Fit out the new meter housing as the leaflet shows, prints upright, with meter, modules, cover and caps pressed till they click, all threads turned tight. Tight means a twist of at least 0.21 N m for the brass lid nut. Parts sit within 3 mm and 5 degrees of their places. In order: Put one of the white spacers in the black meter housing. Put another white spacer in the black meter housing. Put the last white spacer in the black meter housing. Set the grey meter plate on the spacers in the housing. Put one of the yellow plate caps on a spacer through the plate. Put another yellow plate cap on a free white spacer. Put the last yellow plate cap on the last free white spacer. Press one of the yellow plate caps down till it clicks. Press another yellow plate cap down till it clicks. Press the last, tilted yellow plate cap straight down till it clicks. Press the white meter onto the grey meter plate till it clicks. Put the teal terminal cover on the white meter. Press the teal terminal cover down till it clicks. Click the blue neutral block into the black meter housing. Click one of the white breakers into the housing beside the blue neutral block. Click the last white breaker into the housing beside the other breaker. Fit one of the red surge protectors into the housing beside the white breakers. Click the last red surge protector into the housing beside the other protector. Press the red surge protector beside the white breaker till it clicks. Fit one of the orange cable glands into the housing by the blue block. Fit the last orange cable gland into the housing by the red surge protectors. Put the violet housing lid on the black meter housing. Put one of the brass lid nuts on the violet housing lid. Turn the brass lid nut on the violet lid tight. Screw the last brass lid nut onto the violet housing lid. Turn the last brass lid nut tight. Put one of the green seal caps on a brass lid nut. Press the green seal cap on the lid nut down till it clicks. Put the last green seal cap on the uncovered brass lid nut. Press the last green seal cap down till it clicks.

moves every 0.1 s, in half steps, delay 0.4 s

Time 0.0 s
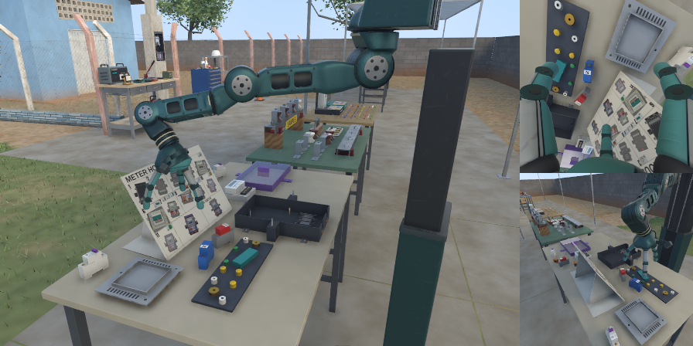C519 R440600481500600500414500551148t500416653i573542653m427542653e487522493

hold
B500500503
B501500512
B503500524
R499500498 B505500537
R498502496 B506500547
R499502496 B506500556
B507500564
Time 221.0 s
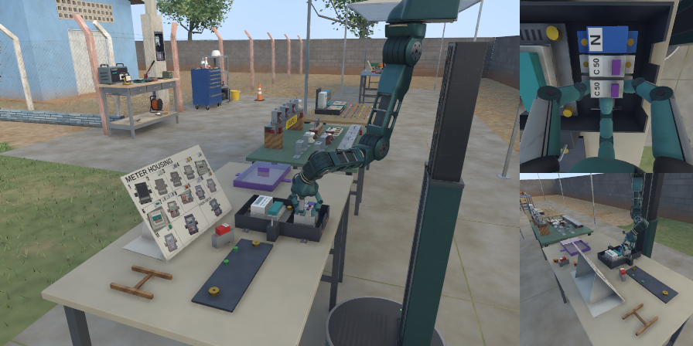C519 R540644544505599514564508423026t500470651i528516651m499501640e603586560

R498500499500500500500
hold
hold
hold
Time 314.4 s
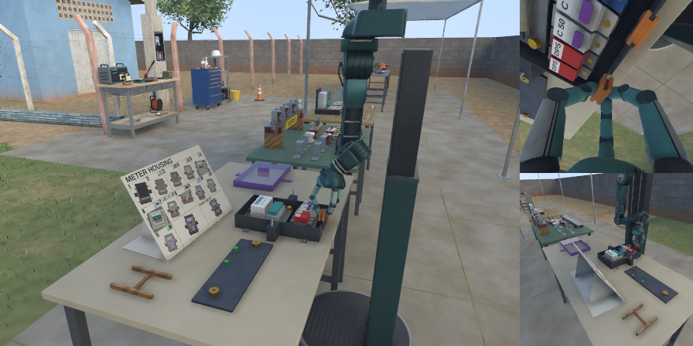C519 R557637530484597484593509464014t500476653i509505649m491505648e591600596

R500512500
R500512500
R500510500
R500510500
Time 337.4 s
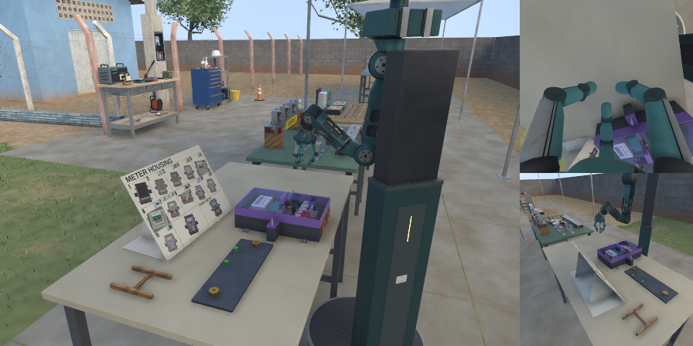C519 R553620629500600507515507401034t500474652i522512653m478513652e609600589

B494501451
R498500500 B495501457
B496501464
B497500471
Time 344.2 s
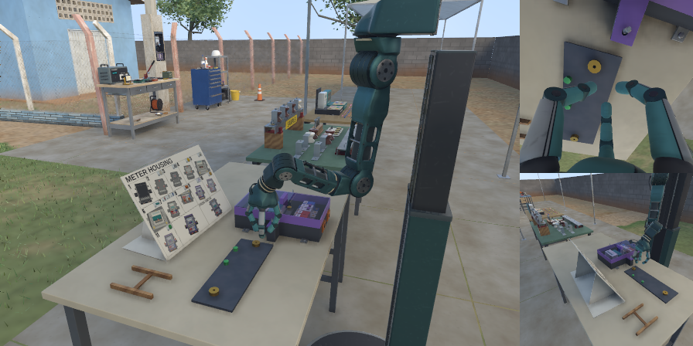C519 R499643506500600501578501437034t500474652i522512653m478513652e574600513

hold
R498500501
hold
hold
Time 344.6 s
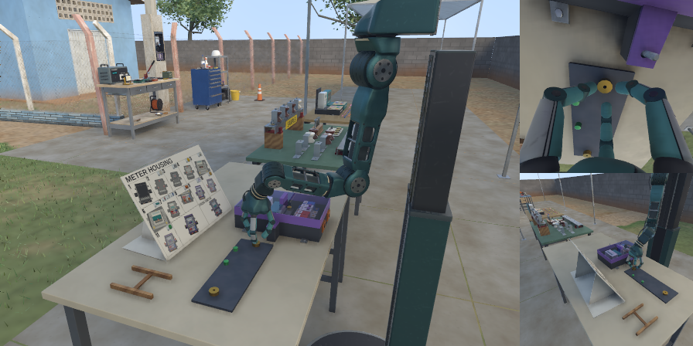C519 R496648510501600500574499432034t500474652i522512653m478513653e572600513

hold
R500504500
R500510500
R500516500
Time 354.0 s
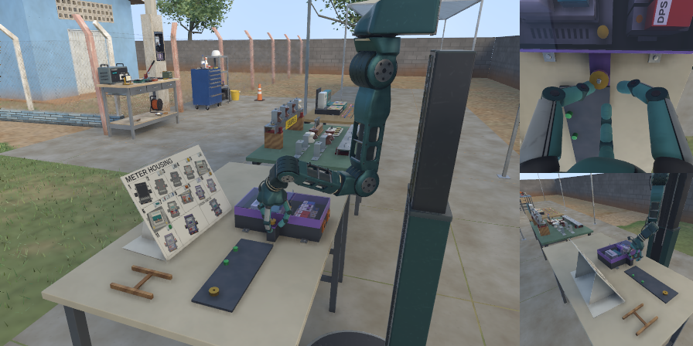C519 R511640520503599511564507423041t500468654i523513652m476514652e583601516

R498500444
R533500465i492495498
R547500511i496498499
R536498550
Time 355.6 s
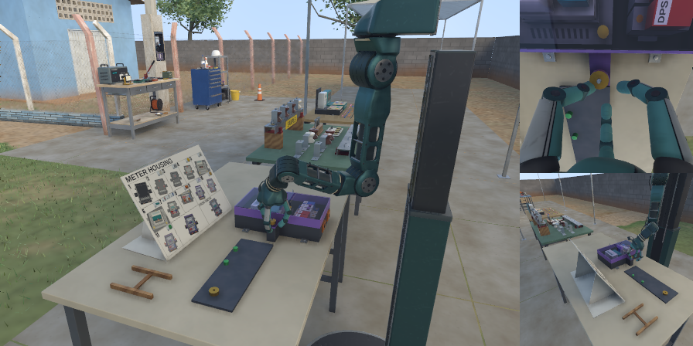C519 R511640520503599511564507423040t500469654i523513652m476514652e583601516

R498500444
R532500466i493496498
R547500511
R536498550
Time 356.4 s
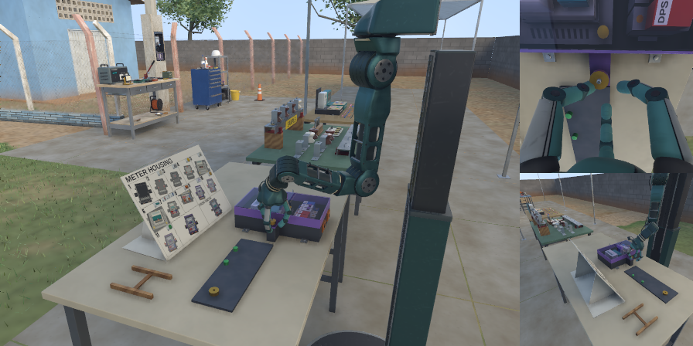C519 R511640520503599511564507423041t500469654i523514652m476514652e583601516

R498500444
R532500466i493496498
R545500512
R536498550i499500500
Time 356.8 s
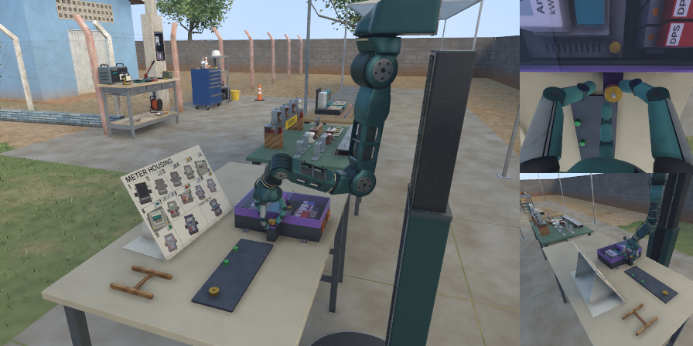C519 R506641520505599511563506423043t500473653i530517654m476514652e576601514

R504500557
R473502537
R457500490
R466500449
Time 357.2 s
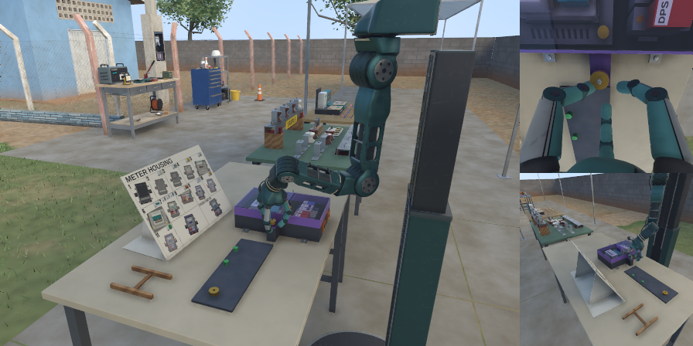C519 R511640520503599511564507423040t500469654i523513652m476514652e583601516

R498500444
R532500466i493496498
R547500511
R536498550
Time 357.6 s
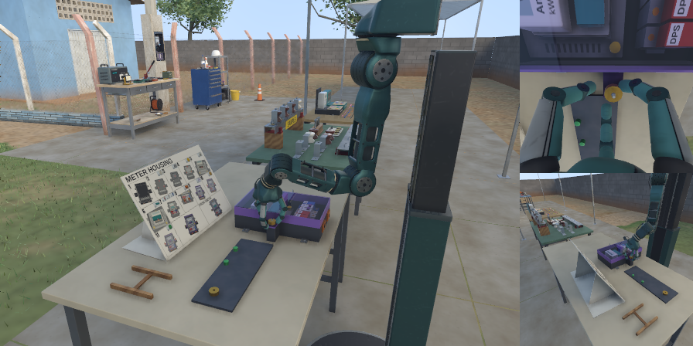C519 R506641520505599511563506423043t500473653i530517654m476514652e576601514

R505500559
R473502537i501500500
R457500490
R466500449
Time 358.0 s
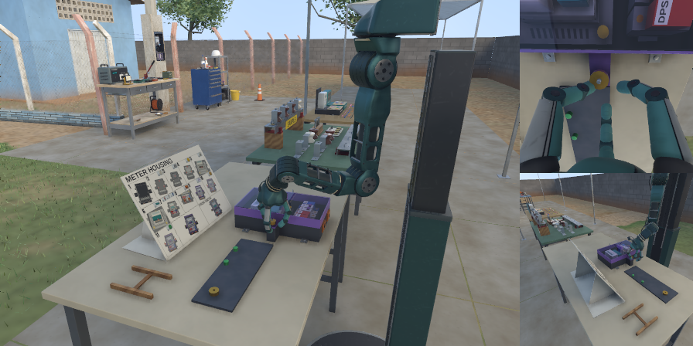C519 R511641520503599511564507423041t500468654i523513652m476514652e583601516

R498500444
R532500466i493496498
R545500512
R536498550
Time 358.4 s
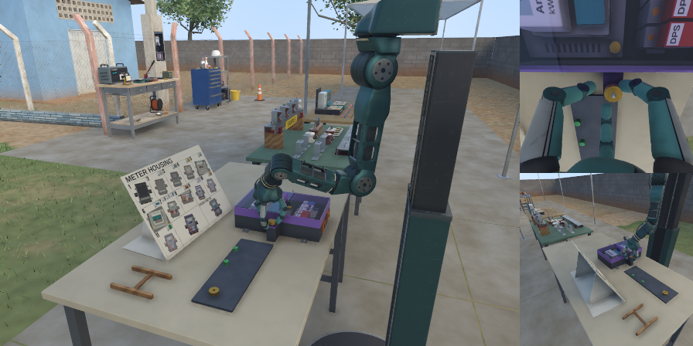C519 R506641520505599511563506423043t500473653i530517654m476514652e576601514

R515498552
R496498528
R486496508i501500500
hold
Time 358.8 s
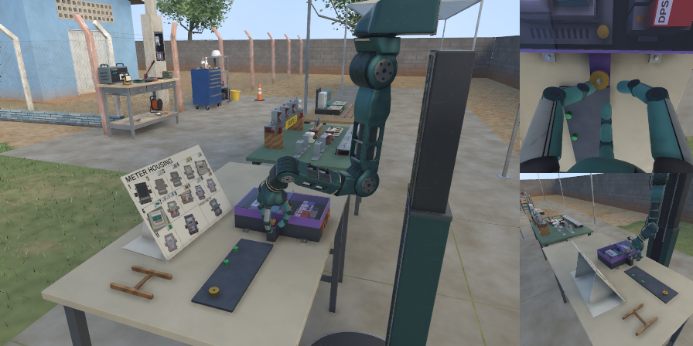C519 R511641520503599511564507423041t500469654i523513652m476514652e583601516

hold
hold
R488502508
R478504509
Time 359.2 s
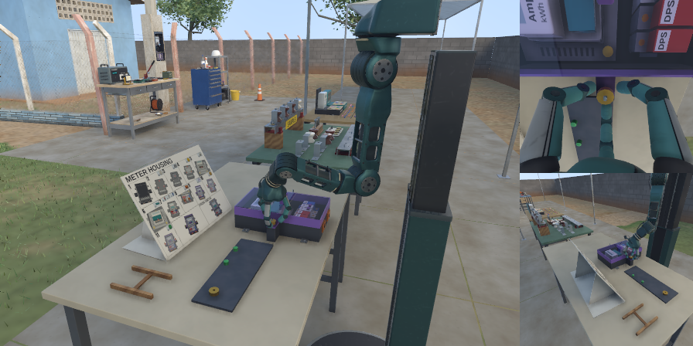C519 R510640524504599511563506423038t500473653i524514652m476514652e582601515

R471504479
R476502449
R505500446i495497499
R535498469i492495498
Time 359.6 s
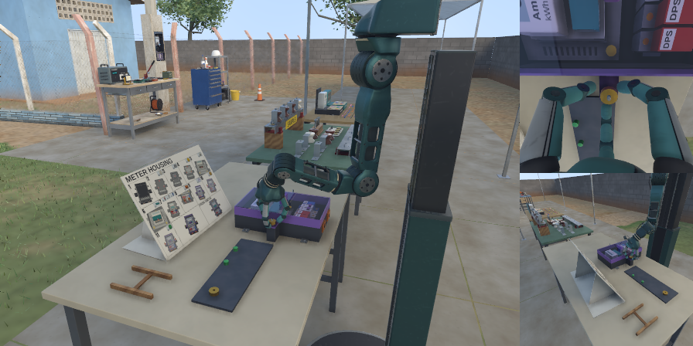C519 R508641525504599511563506423038t500473653i524514652m476514652e579601515

R544500516
R532500553i499499500
R502502558
R472500531
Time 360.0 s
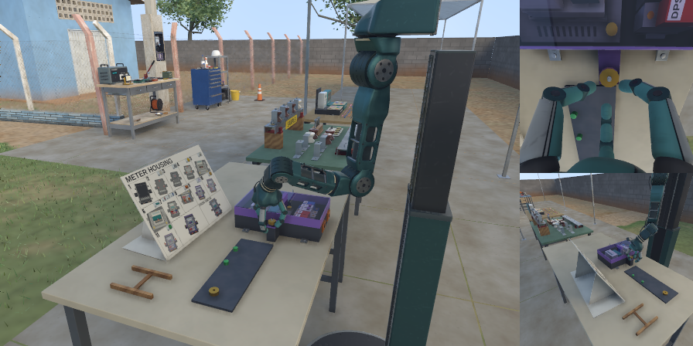C519 R509641516504599512563506423038t500473653i524514653m476514652e579601515

R458498485i501500500
R468500449
R501500446
R533500469i493496498
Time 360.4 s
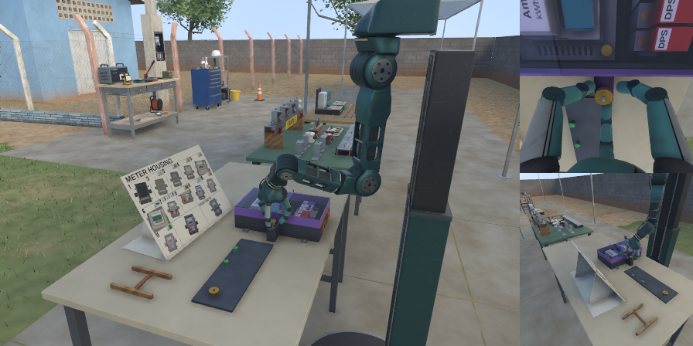C519 R509641525504599511563506423038t500473653i523513652m476514652e580601515

R546500516
R534498552i499499500
R502502558
R470502532
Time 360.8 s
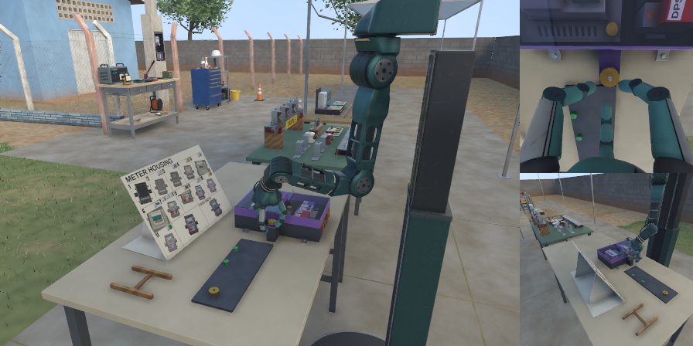C519 R508641516504599512563506423039t500473653i525514653m476514652e579601515

R456500486
R468500449
R503500445
R535498469i493496498
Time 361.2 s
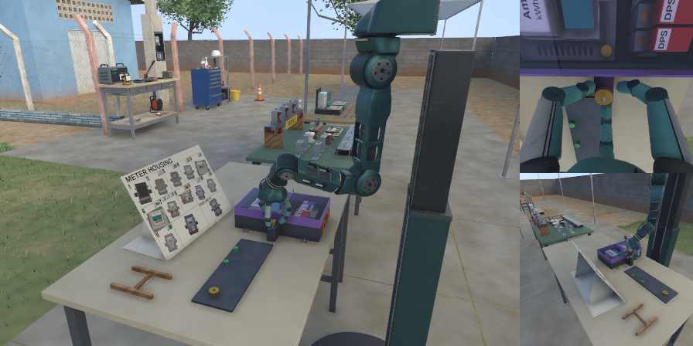C519 R509641525504599511563506423038t500473653i523514652m476514652e580601515

R546500516
R532500553
R502502558i500500499
R470502534i501500500
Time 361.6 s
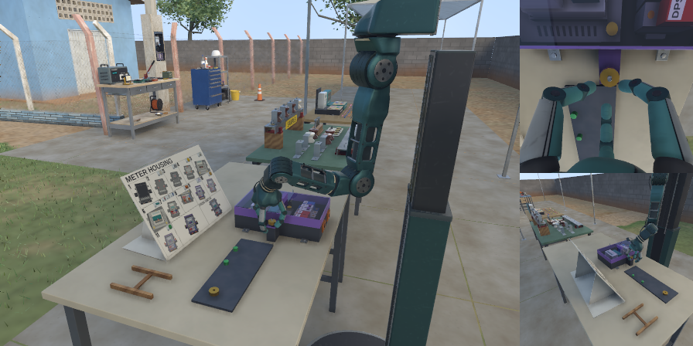C519 R509641516504599512563506423038t500473653i524514653m476514652e579601515

R456498486
R468500449
R503500445
R535498469i492495498
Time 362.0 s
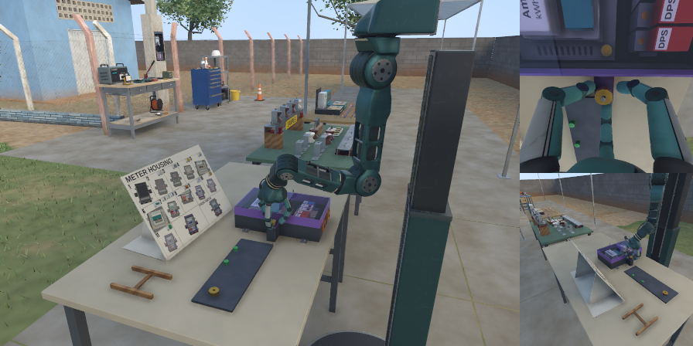C519 R509641525504599511563506423038t500473653i523513652m476514652e580601515

R546500516i496498499
R532500553i499499500
R502502558
R470502532
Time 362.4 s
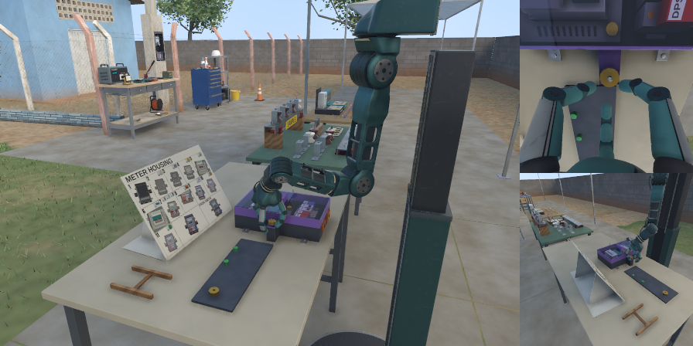C519 R508641516504599512563506423039t500473653i525514653m476514652e579601515

R456500486
R468500449
R503500445
R534498467i492496498
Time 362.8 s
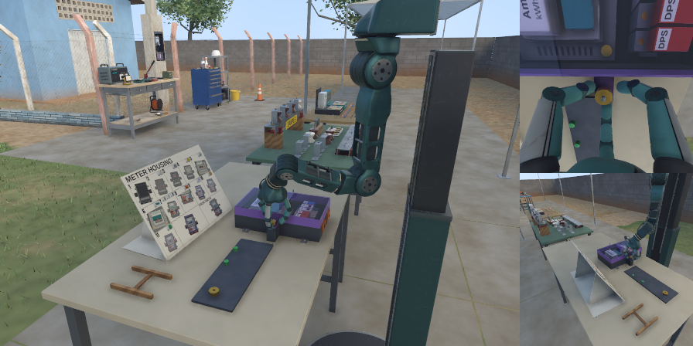C519 R509641525504599511563506423038t500473653i524514653m476514652e580601515

R546500516i496498499
R532500553i499499500
R502502558
R470502532
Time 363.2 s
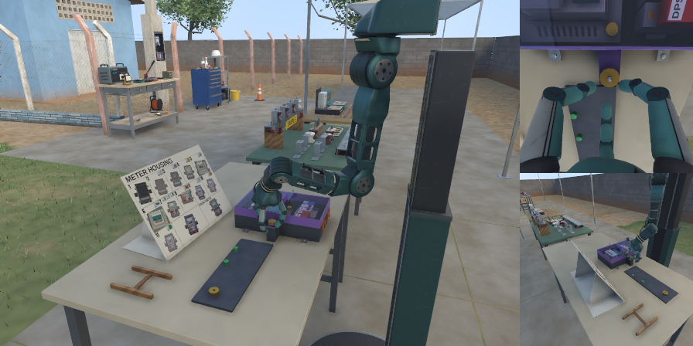C519 R509641516504599512563506423039t500473653i524514653m476514652e579601515

R456500486
R468500449
R503500445
R534500467i493496498
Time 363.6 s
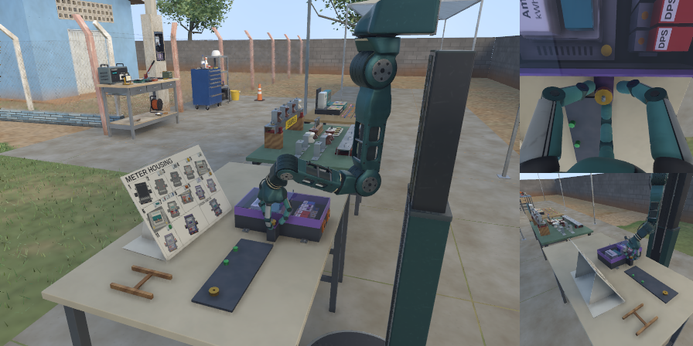C519 R508641525504599511563506423038t500473653i523513653m476514652e580601515

R546500516
R532500553
R502502558
R470502534i501500500
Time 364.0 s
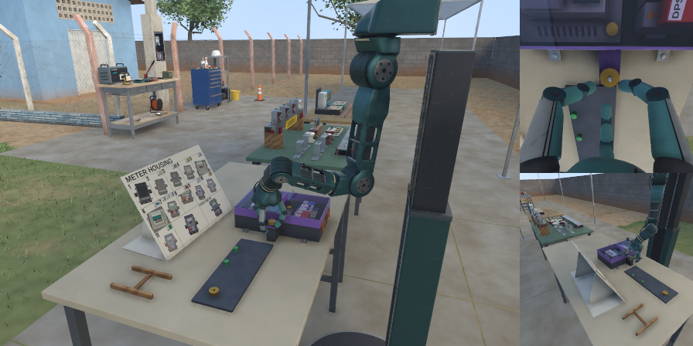C519 R508641515504599512563506423038t500473653i524514653m476514652e579601515

R456498486
R468500447
R503502445i496498499
R535500469i492496498
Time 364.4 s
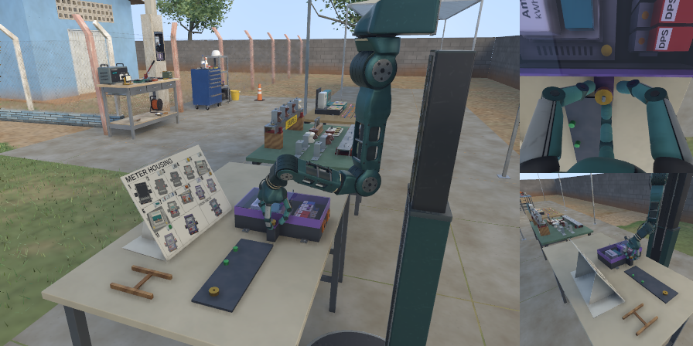C519 R509641525504599511563506423038t500473653i523513653m476514652e580601515

R546500516i496498499
R534498552i499499500
R502502558
R470502534
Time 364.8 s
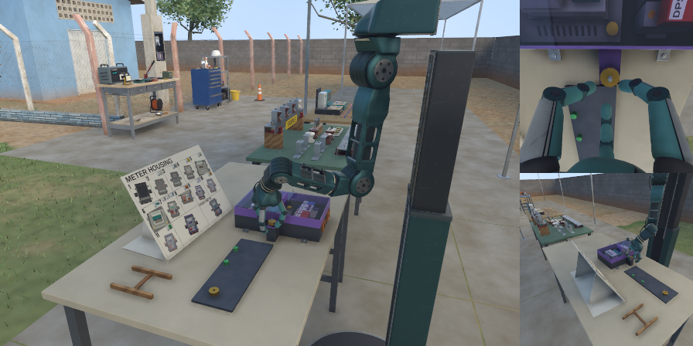C519 R508642515504599512563506423039t500473653i524514653m476514652e579601515

R456498486
R468500449
R503502445
R535500469i493496498
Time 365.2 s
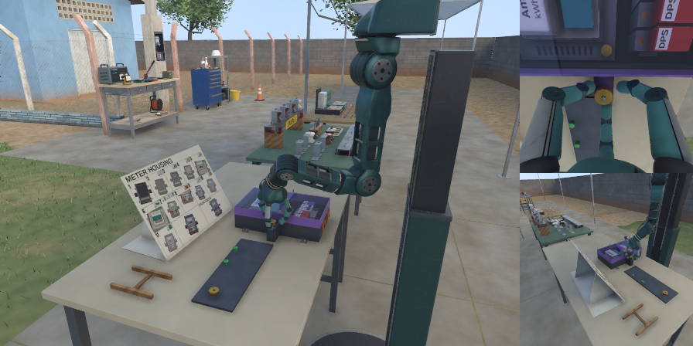C519 R509641525504599511563506423039t500473653i524514653m476514652e580601515

R546500516
R534498552500496500500i499500500
R515498552501480498500
R498498528501462498500
